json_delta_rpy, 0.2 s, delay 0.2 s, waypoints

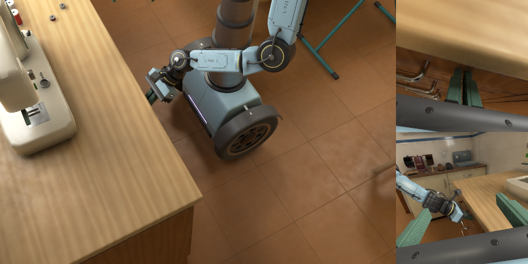R 379 -40 289, 29 96 -7, 95 -28 13, 110. L 476 199 55, 74 4 -67, 5 -100 0, 5. Camera 703 915 1177, -26 -42 -87, -88 48 4

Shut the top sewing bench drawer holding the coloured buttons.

{"right": {"position": {"x": 0.0, "y": -0.1, "z": 0.0}}, "left": {"position": {"x": -0.7, "y": 0.0, "z": 1.0}, "rotation": {"roll": 0.2, "pitch": 0.1, "yaw": 0.1}, "grip": 0.36}}
